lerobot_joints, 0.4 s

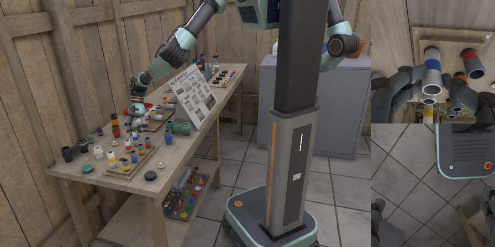R joints -40 0 92 0 -52 -90, 119 -235 750, 0 0 -100, 0 100 0, 126, tips 0 -75 146, 12 74 147, -12 74 147. L joints -15 48 67 33 -73 35, 219 657 867, -29 28 -91, -69 -72 0, 16, tips 0 18 144, 12 -16 146, -12 -16 146. Torso joints 918. Base. Camera -944 830 1451, 84 -32 -43, -39 -92 -8
{"right_j1.pos": -39.8, "right_j2.pos": -0.1, "right_j3.pos": 91.8, "right_j4.pos": 0.0, "right_j5.pos": -52.0, "right_j6.pos": -90.2, "right_grip.pos": 100, "right_thumb_x.pos": 0.0, "right_thumb_y.pos": -74.9, "right_thumb_z.pos": 145.6, "right_index_x.pos": 11.5, "right_index_y.pos": 73.6, "right_index_z.pos": 146.7, "right_middle_x.pos": -11.5, "right_middle_y.pos": 73.6, "right_middle_z.pos": 146.7, "left_j1.pos": -14.7, "left_j2.pos": 47.9, "left_j3.pos": 66.6, "left_j4.pos": 33.0, "left_j5.pos": -73.0, "left_j6.pos": 35.3, "left_grip.pos": 13, "left_thumb_x.pos": 0.0, "left_thumb_y.pos": 17.5, "left_thumb_z.pos": 144.0, "left_index_x.pos": 11.5, "left_index_y.pos": -15.7, "left_index_z.pos": 146.1, "left_middle_x.pos": -11.5, "left_middle_y.pos": -15.9, "left_middle_z.pos": 146.2, "t1.pos": 918.0, "forward.pos": 0.0, "left.pos": 0.0, "turn_left.pos": 0.0}

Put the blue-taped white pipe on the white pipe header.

{"right_j1.pos": -39.7, "right_j2.pos": -0.1, "right_j3.pos": 91.8, "right_j4.pos": 0.0, "right_j5.pos": -52.0, "right_j6.pos": -90.2, "right_grip.pos": 100, "right_thumb_x.pos": 0.0, "right_thumb_y.pos": -74.9, "right_thumb_z.pos": 145.6, "right_index_x.pos": 11.5, "right_index_y.pos": 73.6, "right_index_z.pos": 146.8, "right_middle_x.pos": -11.5, "right_middle_y.pos": 73.6, "right_middle_z.pos": 146.7, "left_j1.pos": -15.4, "left_j2.pos": 50.1, "left_j3.pos": 80.3, "left_j4.pos": 31.7, "left_j5.pos": -81.5, "left_j6.pos": 35.4, "left_grip.pos": 1, "left_thumb_x.pos": 0.0, "left_thumb_y.pos": -14.2, "left_thumb_z.pos": 125.2, "left_index_x.pos": 11.5, "left_index_y.pos": 11.4, "left_index_z.pos": 133.0, "left_middle_x.pos": -11.5, "left_middle_y.pos": 10.5, "left_middle_z.pos": 132.8, "t1.pos": 918.0, "forward.pos": 0.1, "left.pos": -0.1, "turn_left.pos": 0.0}
